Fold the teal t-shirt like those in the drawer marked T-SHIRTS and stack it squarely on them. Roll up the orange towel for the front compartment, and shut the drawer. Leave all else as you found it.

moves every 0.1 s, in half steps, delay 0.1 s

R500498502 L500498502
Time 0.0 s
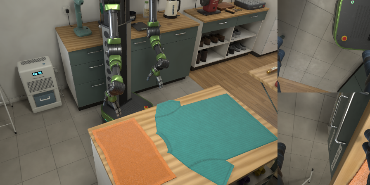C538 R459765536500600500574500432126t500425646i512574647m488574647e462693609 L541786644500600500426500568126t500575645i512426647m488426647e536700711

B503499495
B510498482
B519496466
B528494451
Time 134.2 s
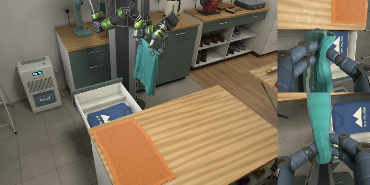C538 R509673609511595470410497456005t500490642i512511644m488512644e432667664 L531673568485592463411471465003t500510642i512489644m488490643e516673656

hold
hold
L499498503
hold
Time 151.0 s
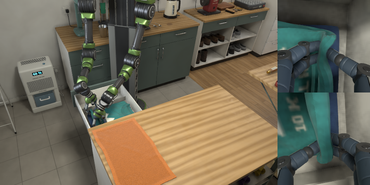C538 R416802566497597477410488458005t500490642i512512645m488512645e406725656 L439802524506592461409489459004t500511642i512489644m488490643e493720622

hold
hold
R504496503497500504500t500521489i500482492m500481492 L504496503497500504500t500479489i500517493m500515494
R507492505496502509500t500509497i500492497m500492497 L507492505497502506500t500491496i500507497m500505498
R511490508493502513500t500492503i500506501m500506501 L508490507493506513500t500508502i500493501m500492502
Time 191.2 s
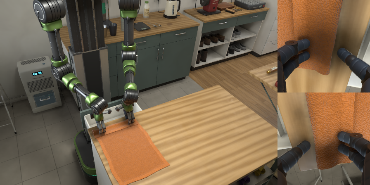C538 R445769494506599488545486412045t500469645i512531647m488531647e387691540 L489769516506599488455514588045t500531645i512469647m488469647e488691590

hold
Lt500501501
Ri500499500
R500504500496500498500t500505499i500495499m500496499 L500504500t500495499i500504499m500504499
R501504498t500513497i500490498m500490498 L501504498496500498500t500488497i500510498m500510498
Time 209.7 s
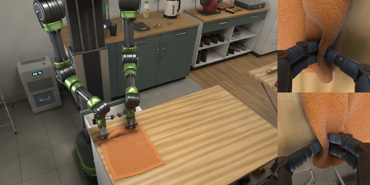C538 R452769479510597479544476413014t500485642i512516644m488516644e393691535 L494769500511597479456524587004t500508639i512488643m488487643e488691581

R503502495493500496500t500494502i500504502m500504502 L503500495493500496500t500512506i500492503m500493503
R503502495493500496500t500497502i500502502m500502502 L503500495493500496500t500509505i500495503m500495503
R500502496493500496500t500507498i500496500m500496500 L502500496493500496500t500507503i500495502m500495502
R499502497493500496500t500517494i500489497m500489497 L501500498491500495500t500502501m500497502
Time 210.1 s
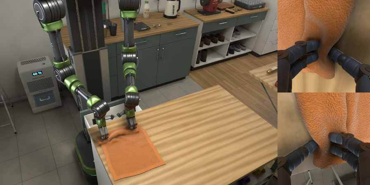C538 R452769478512596475543472414021t500480645i512518646m488518645e392691536 L494769499513596475457528586017t500518644i512483646m488483645e488691582

R498502499495500497500t500521491i500485495m500485495 Li500497501
R500502500496500498500t500512495i500490496m500489496 Li500498501m500498501
R499502502t500503500i500495499m500494499
Rt500500501i500497500m500497500
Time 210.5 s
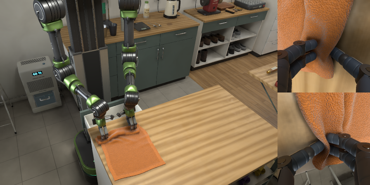C538 R452769478514595472543468415003t500492641i512512644m488513644e391691537 L494769499514595472457532585021t500519645i512481647m488481647e488691584

Rt500498502i500499500m500499500
Rt500497502m500499500 Lt500501501
Rt500497502i500500501m500500501 Lm500501500
Rt500497502i500501501 Li500501500
Rm500501501
Rm500500501
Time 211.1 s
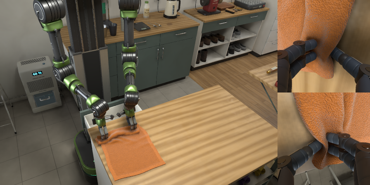C538 R452769478514595471543468415009t500487645i512513646m488513646e391691537 L495769499514595472457532585021t500519646i512481647m488481647e488691584

hold
Rt500507498i500495499m500495499 Lt500495500i500506499m500506499
Rt500517492i500487495m500487495
Rt500527484i500479490m500478490 Lt500495500i500506500m500506500
Rt500526483i500477488m500476488 Lt500495500i500505500m500505500
Ri500478489 Lt500498500i500501500m500501500
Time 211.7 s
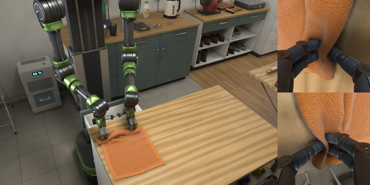C538 R452769477514595471543468415002t500492643i512511645m488511645e391691537 L495769499514595472457532585013t500515646i512485647m488485647e488691584

Rt500524485 Lt500486494i500511496m500511496
Rm500478490 Lt500476487i500520491m500520491
Lt500474485i500522490m500522490
Lt500478488i500519491m500519491
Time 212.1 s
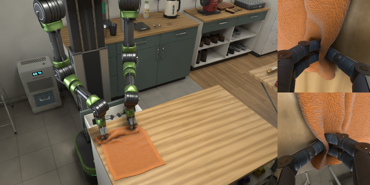C538 R452769478514595471543468415000t500493642i512510645m488510645e391691537 L495769499515595471457532584004t500509644i512488646m488488646e488691584

Lt500480489i500518492m500518492
Lm500517492
Lt500481490i500517493
Lm500517493
Lm500516493
R498500504 L499498502
R499490502 L502488501i500516493
R502476501 L503476499t500482491
R504466497500500500500 L505466498
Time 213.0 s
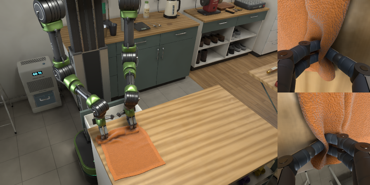C538 R452768478514595471543468415000t500493642i512510645m488510645e391691537 L495768499515595471457532584003t500509644i512489646m488489646e488691584

R507460495498500499500 L507460495498500499500
R510458489 L509458491
R512458486498500499500 L509456487
R512458481498500499500 L512458481496500498500m500515493
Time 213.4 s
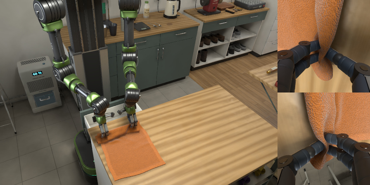C538 R454761476515594471543467416000t500493642i512510645m488509645e391691537 L496762498515594471457533584003t500509644i512489646m488489646e488691584

R515462476496500498500 L515462476
R516470472498500499500i500479490 L518470473
R518478469500500500500 L521476468500500500500
R520484465502500501500 L521484464502500501500
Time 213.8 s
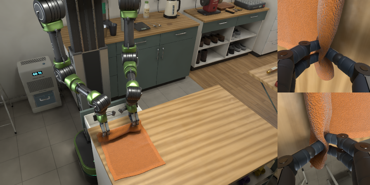C538 R456756472515594470542466416000t500493642i512510645m488509645e393691535 L499756493515594469457534584003t500509644i512489646m488489646e488691582

R523488460504500502500 L522490462504500502500
R525496459505500503500t500523486i500480490m500480490 L524498458507500504500
R525506459509500505500 L525504459509500505500
R525514461512500506500 L523512460511500505500
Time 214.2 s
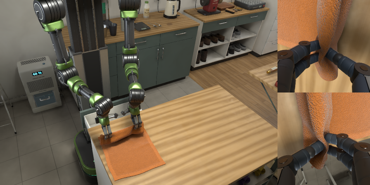C538 R460754465514595472543469415000t500493642i512509645m488509645e399690529 L503754487514595472457531585003t500509644i512489646m488489646e490690574

R522520462512500506500 L521520464513500505500
R519522467512500506500 L519522467513500505500
R516522472511500505500 L516524472512500506500i500515493
R514522478511500505500 L514522478511500505500t500483491
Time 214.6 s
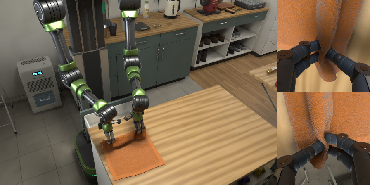C538 R464758459511597479544477413000t500492642i512509645m488509645e407688520 L506758481511597479456523587003t500509644i512489646m488489646e492687563

R511524483511500505500 L514524482511500505500
R509524487511500505500 L511524488509500505500
R507524490511500505500 L507524490509500505500t500482490i500515493
Lm500516493
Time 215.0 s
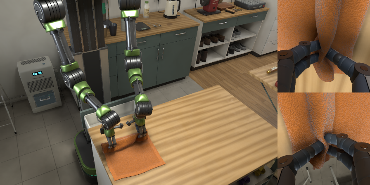C538 R466762456507599485544483412000t500492642i512509645m488509645e413685512 L508762477508599485455517588003t500509644i512489646m488489646e495684554

R501508498 L501506498504500502500i500516493
Lt500481490
hold
hold
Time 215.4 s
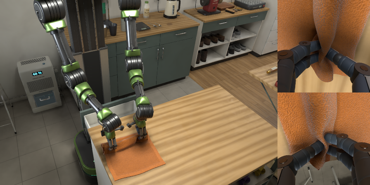C538 R466764455506599488545486412000t500492642i512509645m488509645e415683509 L509764477506599488455514588003t500509644i512489646m488489646e496683550

hold
R497502505 L497502505
R495504511 L495504509
R493506514 L493506514
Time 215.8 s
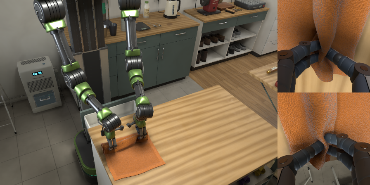C538 R466764456506599487545486412000t500492642i512509645m488509645e415683509 L508764477506599488455514588003t500509644i512489646m488489646e496683550

R492506516 L492506516t500482490
R492504516 L491506518
R491504518 L492506516
R491504518 L492504516
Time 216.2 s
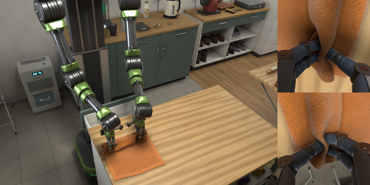C538 R465765458506599487545486412000t500492642i512509645m488509645e414684511 L507765480507599487455514588003t500509644i512489646m488489646e495684552

R490506520 L491504518t500481490
R490506520 L490504520
R490504520 L489504521
R490504520 L490502520
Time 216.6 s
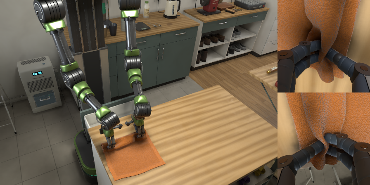C538 R464766461506599487545486412000t500492642i512509645m488509645e412685514 L506766482507599487455514588003t500509644i512489646m488489646e494685555

R491502518 L493502519t500482490i500515493
R493502514t500517491i500486494m500486494 L494502515t500487493i500511495m500512495
R494500512498500499500t500502499i500497499m500497499 L494500512t500499499i500502499m500502499
R495500511t500492503i500505502m500505502 L494500512498500499500t500506502i500496501m500496501
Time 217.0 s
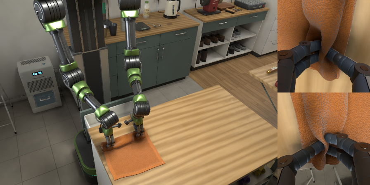C538 R462766463506599487545486412000t500492643i512509645m488509645e410686516 L505766485507599487455514588003t500510644i512489646m488489646e493686558

R494498512t500489503i500508502m500508502 L495498511t500508502i500494501m500494501
R495498511498500499500t500488502i500510501m500510501 L495498511496500498500t500510502i500492501m500492501
R495498509t500492501i500508501m500509501 L495496509t500506500i500493500m500495500
R496498507498500499500t500495500i500507500m500510500 L495498509t500506500i500494500m500495500
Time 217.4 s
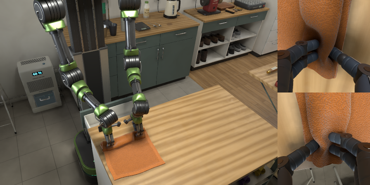C538 R462766465507599486544485412019t500481645i512518647m488517646e408687518 L504766486507599486455516588019t500519646i512483647m488483647e493687561

R496498507498500499500t500496500i500504500m500506500 L496496507498500499500t500503500i500497500
R497496505496500498500t500496500i500504500 Lt500505500i500496500m500495500
R497494505t500496500i500503500m500502500 L497496505496500498500
R498490504493500496500t500497500 L498490504493500496500t500504500i500496500m500496500
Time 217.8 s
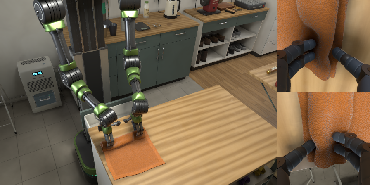C538 R461766466507599485544483412031t500476645i512523647m488524647e407688520 L503766487508599485455516588029t500524646i512478647m488478647e492687563

R498484504489500495500t500497500i500503500m500502500 L498484504489500495500t500503500i500497500m500496500
R498474504488500494500m500502500 L498474504488500494500i500497500
R498464504486500493500t500497500i500503500m500503500 L498464504486500493500t500503500i500497500m500497500
R499456502486500493500 L499456502486500493500
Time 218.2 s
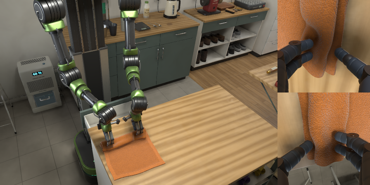C538 R461763466510597480544477413036t500473645i512526647m488526647e404689523 L503763487510597480456523587036t500527646i512474647m488474647e491688567

R500454500486498493500 L500454500485502494500i500498500m500498500
R505460496489488490500i500501500 L501460494485512499500
R510470489492476485500t500499500i500501500m500501500 L505470487483524503500t500501500i500499500
R512478486495466484500 L506478480484534505500m500499500
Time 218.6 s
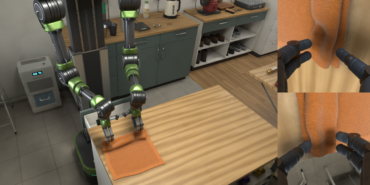C538 R462756465516595473545469417040t500471645i512528647m488528647e400690527 L503756487512595471459531586040t500529646i512472647m488472647e490690572

R513482484496462482500t500499500i500501500m500501500 L506480480484538505500i500499500
R512480486495462484500 L505480482484540505500
R511480488495462484500t500499500i500501500m500501500 L504480484484540505500t500501500i500499500m500499500
R510478489493460483500 L505480487484540505500
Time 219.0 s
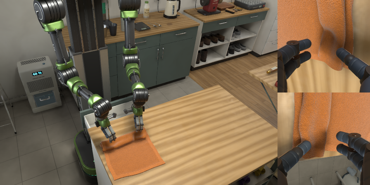C538 R464753463531592476558462429042t500470645i512529647m488529647e399690528 L504753483501592461477539589041t500530646i512471647m488471647e491690574

R510478489493460483500m500501500 L502478487482540504500i500499500
R509478491494460486500 L502476487482538504500
R508478493494460486500t500499500i500501500m500501500 L501478489485538503500t500501500i500499500m500499500
R507478495493460487500 L500478491486540502500
